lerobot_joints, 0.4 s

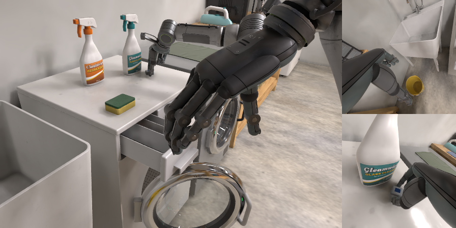R joints 43 50 32 5 -64 78, 687 -861 869, 22 -5 -97, -8 -100 3, 21, tips 18 25 148, 18 77 150, 7 52 89, -12 48 79, -26 46 71. L joints 56 -16 94 -20 -111 13, 708 -13 1074, 0 0 -100, -100 0 0, 114, tips 18 13 147, 25 -124 148, 5 -124 149, -15 -125 145, -33 -123 122. Torso joints 745. Camera 859 302 1291, -21 -85 -49, -98 21 4
{"right_j1.pos": 42.8, "right_j2.pos": 50.1, "right_j3.pos": 32.2, "right_j4.pos": 5.4, "right_j5.pos": -64.0, "right_j6.pos": 77.7, "right_grip.pos": 18, "right_thumb_x.pos": 18.0, "right_thumb_y.pos": 25.3, "right_thumb_z.pos": 148.2, "right_index_x.pos": 18.1, "right_index_y.pos": 76.7, "right_index_z.pos": 149.6, "right_middle_x.pos": 7.2, "right_middle_y.pos": 51.6, "right_middle_z.pos": 88.6, "right_ring_x.pos": -11.8, "right_ring_y.pos": 47.8, "right_ring_z.pos": 78.8, "right_little_x.pos": -25.6, "right_little_y.pos": 46.5, "right_little_z.pos": 71.5, "left_j1.pos": 56.0, "left_j2.pos": -16.2, "left_j3.pos": 94.4, "left_j4.pos": -19.7, "left_j5.pos": -111.2, "left_j6.pos": 13.3, "left_grip.pos": 100, "left_thumb_x.pos": 17.9, "left_thumb_y.pos": 12.6, "left_thumb_z.pos": 147.0, "left_index_x.pos": 25.1, "left_index_y.pos": -124.1, "left_index_z.pos": 148.4, "left_middle_x.pos": 4.7, "left_middle_y.pos": -124.5, "left_middle_z.pos": 149.1, "left_ring_x.pos": -14.9, "left_ring_y.pos": -125.3, "left_ring_z.pos": 144.6, "left_little_x.pos": -33.4, "left_little_y.pos": -123.0, "left_little_z.pos": 122.4, "t1.pos": 745.1}

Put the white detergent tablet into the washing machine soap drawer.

{"right_j1.pos": 42.9, "right_j2.pos": 49.8, "right_j3.pos": 31.3, "right_j4.pos": 4.6, "right_j5.pos": -63.2, "right_j6.pos": 77.9, "right_grip.pos": 2, "right_thumb_x.pos": 18.0, "right_thumb_y.pos": 33.2, "right_thumb_z.pos": 148.4, "right_index_x.pos": 19.3, "right_index_y.pos": 68.9, "right_index_z.pos": 149.6, "right_middle_x.pos": 7.1, "right_middle_y.pos": 51.7, "right_middle_z.pos": 88.8, "right_ring_x.pos": -11.8, "right_ring_y.pos": 47.9, "right_ring_z.pos": 79.6, "right_little_x.pos": -25.3, "right_little_y.pos": 46.5, "right_little_z.pos": 71.6, "left_j1.pos": 56.1, "left_j2.pos": -16.3, "left_j3.pos": 94.2, "left_j4.pos": -19.7, "left_j5.pos": -111.2, "left_j6.pos": 13.4, "left_grip.pos": 100, "left_thumb_x.pos": 17.9, "left_thumb_y.pos": 12.6, "left_thumb_z.pos": 147.0, "left_index_x.pos": 25.1, "left_index_y.pos": -124.1, "left_index_z.pos": 148.4, "left_middle_x.pos": 4.7, "left_middle_y.pos": -124.5, "left_middle_z.pos": 149.1, "left_ring_x.pos": -14.9, "left_ring_y.pos": -125.3, "left_ring_z.pos": 144.6, "left_little_x.pos": -33.4, "left_little_y.pos": -122.9, "left_little_z.pos": 122.4, "t1.pos": 744.8}
